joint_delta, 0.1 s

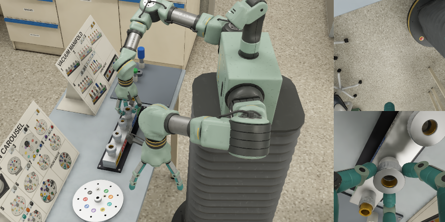R joints 96 34 -120 107 -114 75 -117, 465 -175 941, 0 -1 -100, 98 -20 0, 38, tips 0 -27 147, 23 14 147, -23 14 147. L joints -10 126 10 130 -85 79 -72, 326 360 1162, 0 0 -100, 0 -100 0, 142, tips 0 82 147, 71 -41 147, -71 -41 147. Torso joints 459. Base. Camera 298 1178 2190, 0 -73 -68, -100 -1 1

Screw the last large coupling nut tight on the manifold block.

R502499497499503498476484t500507497i491494496m509495496 B500500500
